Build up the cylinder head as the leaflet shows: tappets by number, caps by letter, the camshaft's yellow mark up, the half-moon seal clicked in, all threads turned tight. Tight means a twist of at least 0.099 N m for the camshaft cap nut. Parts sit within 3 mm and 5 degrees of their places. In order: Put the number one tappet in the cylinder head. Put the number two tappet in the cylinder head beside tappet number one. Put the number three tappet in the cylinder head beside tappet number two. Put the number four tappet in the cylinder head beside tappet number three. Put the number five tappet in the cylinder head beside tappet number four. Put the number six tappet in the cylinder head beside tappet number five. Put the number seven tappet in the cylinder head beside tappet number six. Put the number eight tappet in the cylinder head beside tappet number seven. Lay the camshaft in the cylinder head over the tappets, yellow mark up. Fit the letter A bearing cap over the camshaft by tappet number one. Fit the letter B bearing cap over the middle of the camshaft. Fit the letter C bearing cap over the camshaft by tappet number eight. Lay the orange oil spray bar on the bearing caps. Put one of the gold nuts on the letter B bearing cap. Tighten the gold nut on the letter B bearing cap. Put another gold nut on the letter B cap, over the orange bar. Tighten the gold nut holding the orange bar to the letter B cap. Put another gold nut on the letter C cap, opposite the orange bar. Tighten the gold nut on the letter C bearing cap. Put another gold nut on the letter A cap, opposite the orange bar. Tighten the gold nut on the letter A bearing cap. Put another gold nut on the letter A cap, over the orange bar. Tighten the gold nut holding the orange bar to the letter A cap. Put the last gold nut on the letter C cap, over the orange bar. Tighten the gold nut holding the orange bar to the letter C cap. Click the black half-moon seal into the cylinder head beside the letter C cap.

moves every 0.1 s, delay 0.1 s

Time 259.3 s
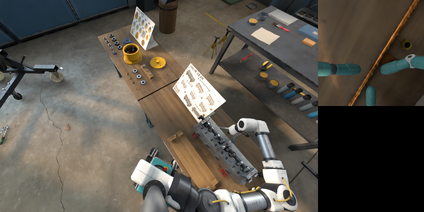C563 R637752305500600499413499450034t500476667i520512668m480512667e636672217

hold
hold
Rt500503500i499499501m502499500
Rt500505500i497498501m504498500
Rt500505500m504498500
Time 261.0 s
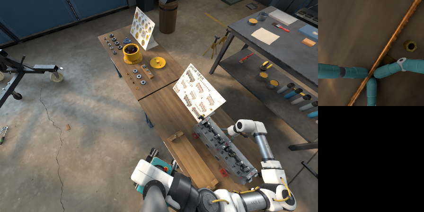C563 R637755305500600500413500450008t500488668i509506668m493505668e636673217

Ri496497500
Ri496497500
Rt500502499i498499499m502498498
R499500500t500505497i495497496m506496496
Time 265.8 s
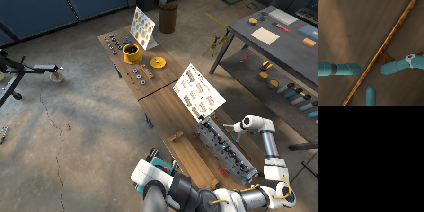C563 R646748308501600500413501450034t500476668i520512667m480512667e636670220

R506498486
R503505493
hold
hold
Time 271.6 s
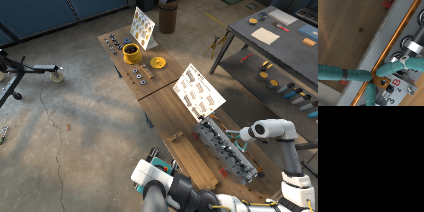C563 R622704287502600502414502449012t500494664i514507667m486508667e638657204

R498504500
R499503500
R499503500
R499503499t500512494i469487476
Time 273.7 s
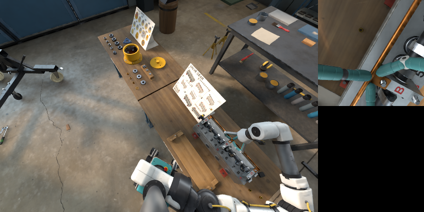C563 R622709288502600503414503449012t500494665i514507667m486508667e638658202

R499500500492500513500
R499500500492500512500
R499500500494500510500
hold
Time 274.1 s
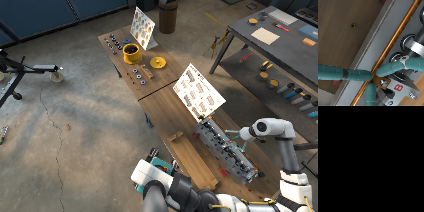C563 R621709287488599494415487449012t500494665i514507667m486508667e638659205

hold
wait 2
Rt500508498i468487474m533490475
hold
R498499499
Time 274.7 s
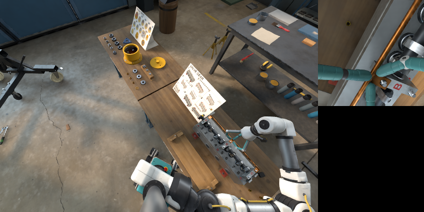C563 R621710287483598492416481450013t500494666i514507667m486508667e638659207

hold
R498500500
hold
hold
R499501500
R499498500
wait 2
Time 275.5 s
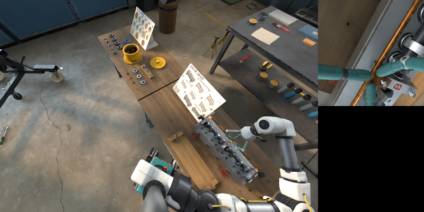C563 R621710287483598492416481450013t500494666i514507667m486508667e638659207

hold
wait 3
Rt500503501i471490478m530493479
R498499499t500501501i476493483m524495484
Rt500500501i481495488m519497489
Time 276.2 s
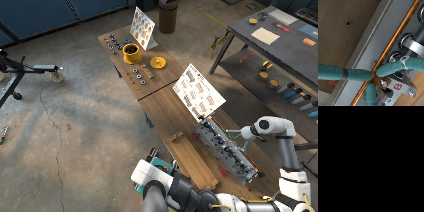C563 R621710287483598492416481450013t500494666i514507667m486508667e638659207

Ri484496490m516497491
Rt500500501i486497492m513498492
Rt500499501i488497494m512498494
Ri489497494m510498494
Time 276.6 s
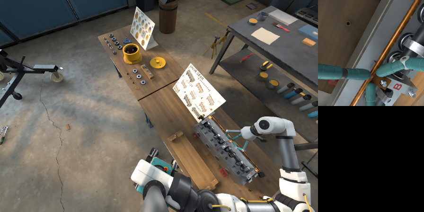C563 R621710287483598492416481450014t500492667i514507667m486508667e638659207

Ri490497495m510498495
Ri491498495m509499496
R499499500499500500500i495499498m505499498
Ri499500500m501500500
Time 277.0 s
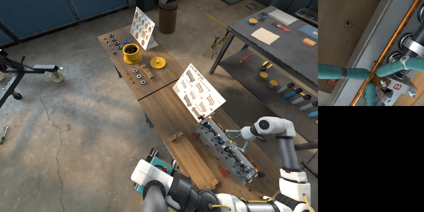C563 R621710287483598492416481450015t500491667i514508667m485508667e638659207

Rt500499500i501500500m499500500
Rt500498500i502501500m498501500
Rt500497500m497501500
Rt500497500i503501500m497501500
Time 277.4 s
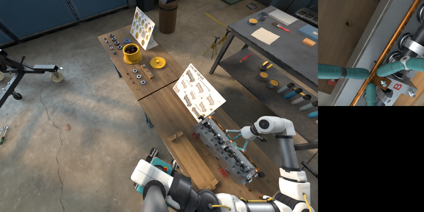C563 R621710287482598491416480450016t500490667i514508667m485509668e638659207

Rt500492500i505503500m495502500
Rm497502500
Ri502501500
Rt500498500i499499500m501500500
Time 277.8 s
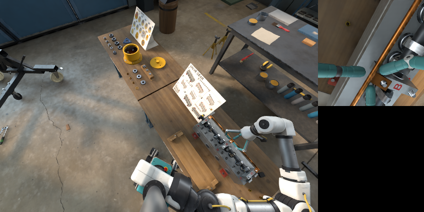C563 R621710287483598491416480450027t500484667i518510667m481510668e638659207

Ri497498500m503499500
Rm503498500
hold
hold
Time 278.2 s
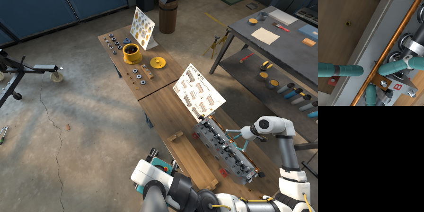C563 R621710287482598491416480450026t500481667i517509667m483510668e638659207

hold
R497497499t500497500i503502500m498502500
R497496499
R497494499
R498491499501500499500m499500500
R498485499503500495500
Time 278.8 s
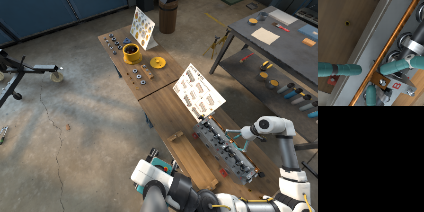C563 R621709286483598491416480450032t500478668i520511668m481511668e638659207

R498479499506500490500
R497475499508500487500
R497475499508500486500
R497482499506500489500
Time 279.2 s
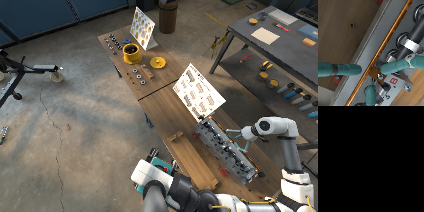C563 R621704286491599496414490449032t500478668i520511668m481511668e638657206

R498490499503500494500
hold
R499498500
hold
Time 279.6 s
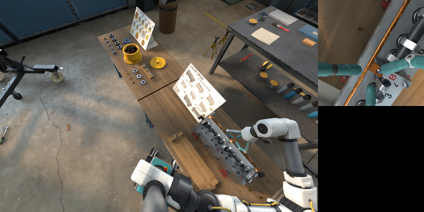C563 R622700287500600501414500449032t500478668i520511668m481511668e638656204

hold
R511501501t500501499i499500499m501499499
R526506502t500504498i496498498m504498498
R543518503t500502500i498499500m502499500
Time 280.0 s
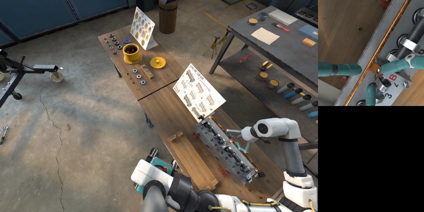C563 R622700287500600501414500449032t500478667i520511667m481511668e638656204

R552533503499500500500t500501500i499499500m502499500
R546553503t500503499i496498499m504498499
R535568502t500501500i499499500m501499500
R519578501500499499500t500503499i497498499m503498499
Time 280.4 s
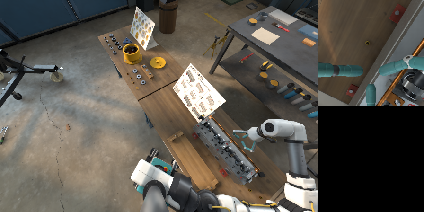C563 R637709288499600500414499449025t500481666i517510666m484509667e638658202

R508579499t500498501i502501501m498501501
R501570499t500499501i501501501
R499557499501500499500
R499535499
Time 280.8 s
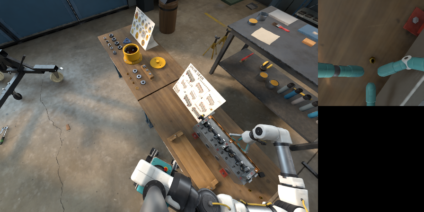C563 R642734288499600499414499448024t500481667i516509667m485509667e637663200

R498517499
hold
hold
hold
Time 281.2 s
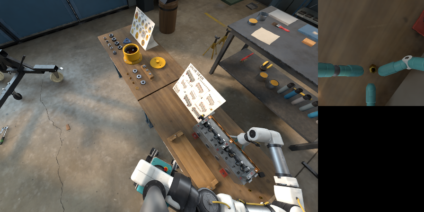C563 R642744288500600500414500448025t500481667i516510667m484509667e636665200

R496511501499500502500t500502500i498499500m501499500e500502505
R494522502497500504500t500502499i498499499m502499499e500507508
R493530502497500506500t500502500i499499500m501499500e500510513
R494530501497499506500t500502499i498499499m502499499
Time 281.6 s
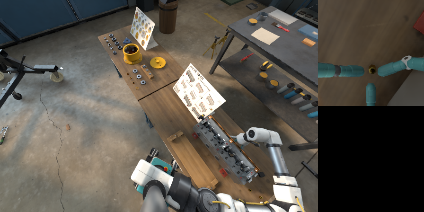C563 R642747288498600499414498448022t500482667i515509667m485509667e637666201

R496520500t500500501i500500501m500500501
R498511499499500502500
hold
hold
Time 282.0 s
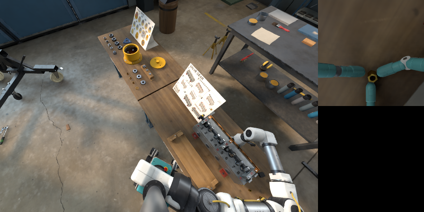C563 R640755288493600496415492448021t500483667i514509667m485508667e636669204

R498498500500500500500
hold
Rt500505500i496497500m505498500
hold
Rt500505500i496497500m504498500
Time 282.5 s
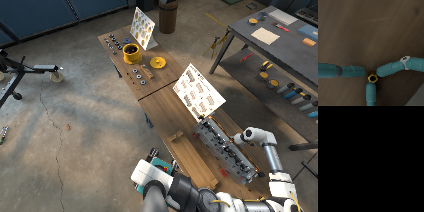C563 R640755288492600496415491448016t500486668i513507668m487507668e636669204

Rt500505500i496498500m504497500
Rt500502500i499500500m504497500
Rt500502498i497498498m503498498
Rt500505496i493496495m506496495
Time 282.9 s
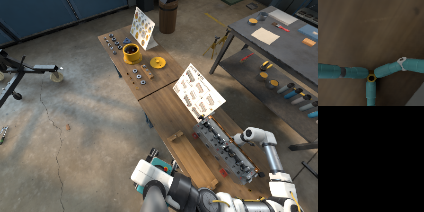C563 R640755288492600496415491448010t500489668i511506668m490506669e636669204

hold
hold
Ri494497497
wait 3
R499496500
R499484500
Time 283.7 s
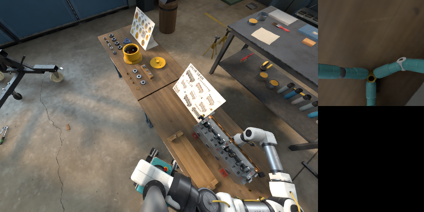C563 R640755288492600496415491448009t500490667i510505667m491505667e636669204

R499468500
R499447500
R499431499
R499419499
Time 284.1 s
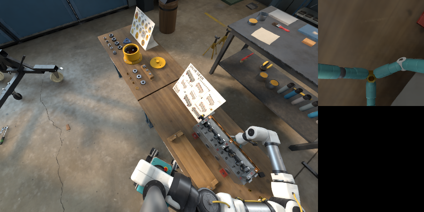C563 R640747288493600496415491448009t500490667i510505667m491505667e637667203

R498416499500498500500
R497423499501488500500
R496434499502474500500t500505497i493496496m507496496
R494449498503458500500t500506496i492496495m508496495
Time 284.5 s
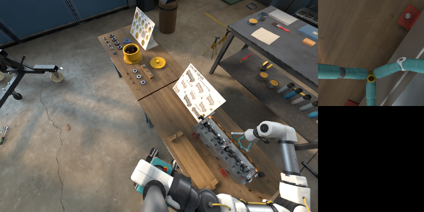C563 R640721288493600497416492446009t500490667i510505667m491505667e637661203

R491460497504445500500
R487470496505438500500i491496496m508495495e500490495
R483476494505434500500
R480482493505434499500
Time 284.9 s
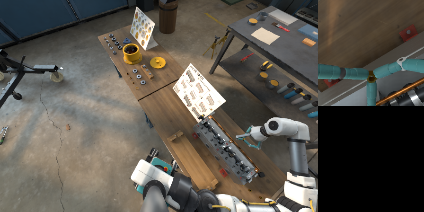C563 R638707288495600498456495410008t500490666i510505666m491506667e638658204

R478486492505433499500
R478489492504434499500
R478491492504433499500
R477494492503433498500
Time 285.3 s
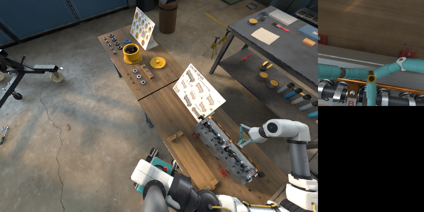C563 R632702286497600500529501404008t500490666i510505667m491506667e638656202

R477495493503433498500
R476496492503433497500
R476497492503434497500
R476497491502434496500
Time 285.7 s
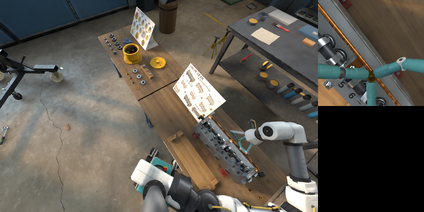C563 R625701284499600502587502450008t500490666i510505667m491506667e637656200

R476497492502434496500
R475497492501433496500e499496490
R473498491501433495500
R470497490501433495500
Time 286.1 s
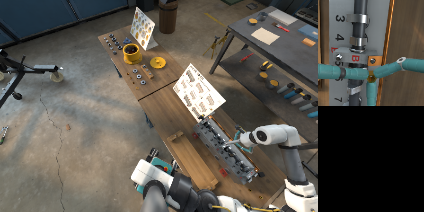C563 R618700282501600504598498522008t500490666i510505667m491506667e637656197

R468499489500436495500
R470507490500449496500
R475515492500464497500
R484515495500480498500
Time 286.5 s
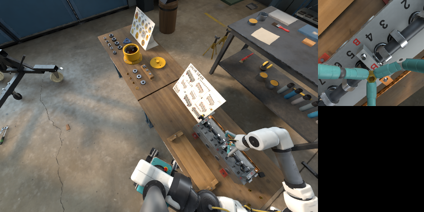C563 R609700278503600507559492580008t500490666i510505667m491506667e637655196

R491509497
Rt500505498i490496495
hold
hold
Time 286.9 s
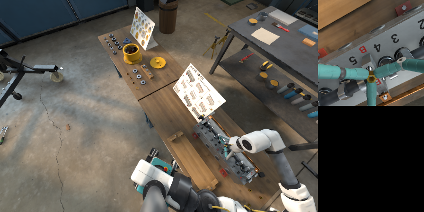C563 R605704277504600507544492589008t500490666i510505667m491506667e637655195

R499500499
R499502498
R499504498
R499505498
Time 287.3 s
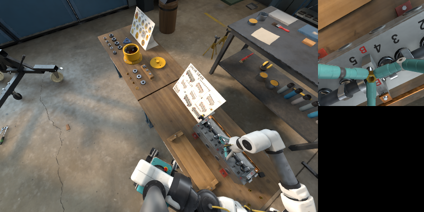C563 R605705277504600507544492589008t500490666i510505667m491506667e637655194

R499506499
R499506500
hold
hold
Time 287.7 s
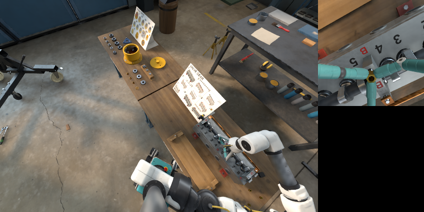C563 R605707277504600507544492589008t500490666i510505667m491506667e636656193

hold
Rt500504498i493497496m506496496
Rt500501500i497499499m502498499
Rt500499500i500500501m499500500
Rt500499500i501501500m499501500
Rt500498500i502501500m498501500
Rt500497500m498501500
Rt500496500i503502500m497501500
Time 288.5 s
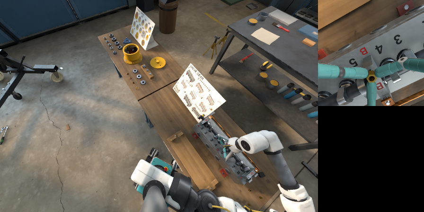C563 R605708277504600507544492589013t500488667i512506667m489507667e636656193

Rt500498500
Rt500499500m498501500
Rt500499500
hold
R498499500498500501500
R498499500496500502500
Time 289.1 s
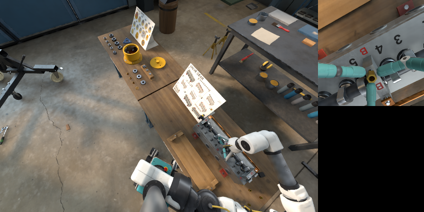C563 R605708277504600507544492589020t500484667i514508667m486508667e636656193

R498499501495500503500
R498499501494500503500
hold
Rm499500500
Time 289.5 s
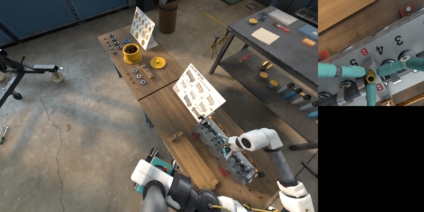C563 R605708277501600503544497590020t500484667i514508667m486508667e637657196

hold
hold
R498499500500505500500t500504500i496498500m504498500
R498499500500514500500
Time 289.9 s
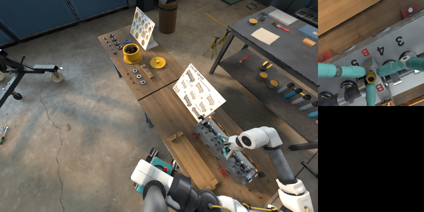C563 R605708277500600500544500590020t500484667i514508667m485508667e637657198

R498499500500535500500t500504500i496498500m504498500
R498499500500555500500t500504500i496498500m504498500
R498499500500570500500t500504500i496498500m500500501e500497494
R498499500500576500500t500501500i499499499m501499499
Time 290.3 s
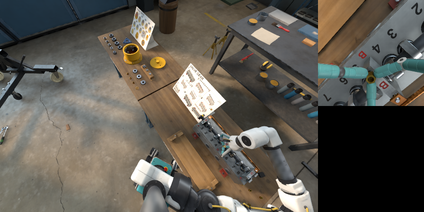C563 R605708277500600500576500565011t500489667i510506668m490507668e637657198

R499499500500578500500t500503498i496498497m505496497
R499499499500579500500t500506495i492495494m509494494
R499499499500579500500t500507495i491495494m510493494
R498499499500579500500
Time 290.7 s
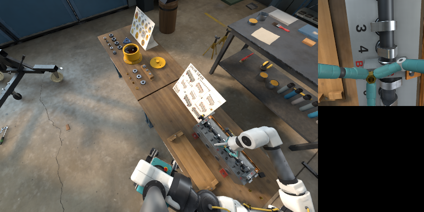C563 R605708276500600500599500484009t500490666i509505667m490506667e637656197

R498498500500579500500i491495495m509495495
R498498500500579500500e499496496
R498498500500579500500
R498498500500579500500
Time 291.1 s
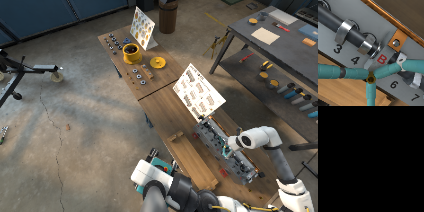C563 R605708277500600500550500413009t500490666i509506667m490506667e637657198

R498498499500579500500
R498498500500579500500
R498498500500579500500
R498498500500579499500
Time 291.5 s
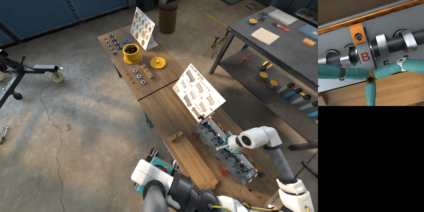C563 R605708277499600500464500407009t500490666i509506667m490506667e637656198

R498498500500579499500
R498498500500579500500
R498498500500579500500e499495496
R498498500500579500500
